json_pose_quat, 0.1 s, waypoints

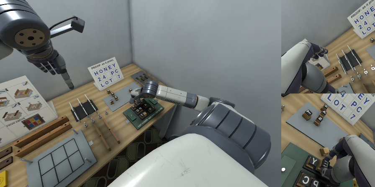R 470 -320 915, 0 0 -100, 100 -2 0, 5, tips 15 32 124, 17 59 126, 7 45 63, -10 42 56, -22 41 51. L 519 -46 1245, 0 0 -100, -100 0 0, 96, tips 15 12 123, 21 -106 124, 4 -106 125, -13 -107 122, -28 -104 102. Camera 110 -52 1491, 51 -44 -74, -65 -76 0
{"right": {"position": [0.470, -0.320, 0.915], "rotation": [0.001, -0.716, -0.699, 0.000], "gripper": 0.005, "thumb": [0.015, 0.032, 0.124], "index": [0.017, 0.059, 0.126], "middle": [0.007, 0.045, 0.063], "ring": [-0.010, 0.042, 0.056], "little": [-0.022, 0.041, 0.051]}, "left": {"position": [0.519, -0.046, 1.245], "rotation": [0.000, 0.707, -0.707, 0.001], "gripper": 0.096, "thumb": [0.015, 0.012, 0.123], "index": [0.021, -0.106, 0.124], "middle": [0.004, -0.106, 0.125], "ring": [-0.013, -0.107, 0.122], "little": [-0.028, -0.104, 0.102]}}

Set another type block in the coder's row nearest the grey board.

{"right": {"position": [0.470, -0.320, 0.912], "rotation": [0.000, -0.715, -0.699, 0.001], "gripper": 0.000, "thumb": [0.017, 0.047, 0.120], "index": [0.018, 0.044, 0.120], "ring": [-0.011, 0.043, 0.056], "little": [-0.021, 0.041, 0.051]}, "left": {"position": [0.518, -0.046, 1.245]}}
